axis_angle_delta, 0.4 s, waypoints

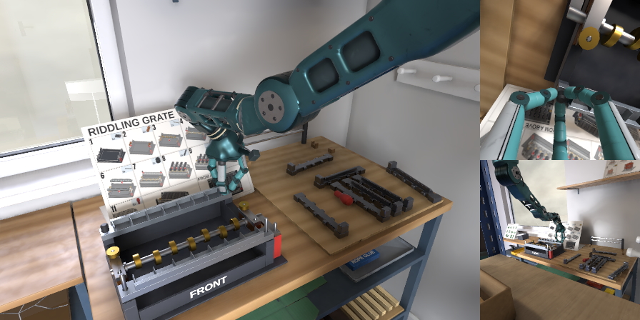R 516 233 103, 0 0 -100, -18 98 0, 15, tips 0 -14 151, 15 8 151, -14 8 151. Base. Camera -205 324 562, 87 -15 -46, -18 -98 -1

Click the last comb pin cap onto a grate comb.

position: 0.0 -1.5 2.2; rotation: -0.10 -0.53 -0.84 0.1; gripper: 3.7; thumb: 0.0 -1.4 0.1; index: 1.3 0.7 0.1; middle: -1.1 0.6 0.1
base: 0.0 0.0 0.0
